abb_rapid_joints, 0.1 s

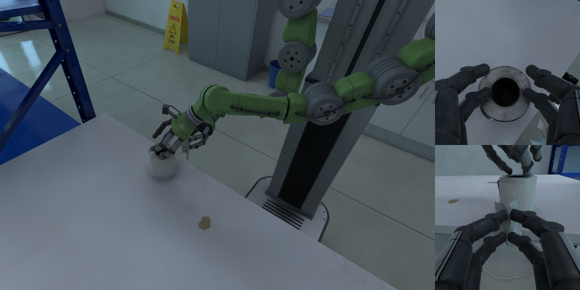R joints 87 -14 3 78 122 -114 14, 340 -394 794, 99 14 -7, 14 -99 0, 0, tips 18 -5 147, 18 9 147, -18 6 148, -18 -8 148. L joints -58 35 12 47 156 58 -94, 483 -406 873, 45 -53 -72, -76 -65 0, 46, tips 18 31 146, 18 -31 147, -18 -31 147, -18 31 147. Torso joints 712. Camera 892 69 1439, -63 -39 -67, -58 81 7
T_ROB_R: MoveAbsJ [87.0,-13.9,2.9,78.2,122.0,-113.8,14.3], vmax, fine, tool0;
T_ROB_R: g_MoveTo 0.0;
T_ROB_R: Set_thumb [18.1,-5.2,147.1];
T_ROB_R: Set_index [18.4,8.9,147.1];
T_ROB_R: Set_middle [-18.4,6.4,148.1];
T_ROB_R: Set_ring [-18.4,-8.4,148.5];
T_ROB_L: MoveAbsJ [-58.4,35.2,11.5,46.6,156.5,57.8,-93.9], vmax, fine, tool0;
T_ROB_L: g_MoveTo 45.9;
T_ROB_L: Set_thumb [18.4,31.0,146.5];
T_ROB_L: Set_index [18.4,-31.0,146.6];
T_ROB_L: Set_middle [-18.4,-31.1,146.8];
T_ROB_L: Set_ring [-18.4,31.0,146.7];
Set_torso [712.2];

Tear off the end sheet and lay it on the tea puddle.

T_ROB_R: Set_thumb [18.3,14.1,136.4];
T_ROB_R: Set_index [18.4,-19.0,131.6];
T_ROB_R: Set_middle [-18.4,-22.9,130.4];
T_ROB_R: Set_ring [-18.4,22.5,130.5];
T_ROB_L: MoveAbsJ [-58.3,35.3,11.2,46.2,156.7,57.5,-93.8], vmax, fine, tool0;
T_ROB_L: g_MoveTo 46.3;
T_ROB_L: Set_thumb [18.4,31.2,146.5];
T_ROB_L: Set_index [18.4,-31.3,146.7];
T_ROB_L: Set_middle [-18.4,-32.0,146.9];
T_ROB_L: Set_ring [-18.4,31.4,147.0];
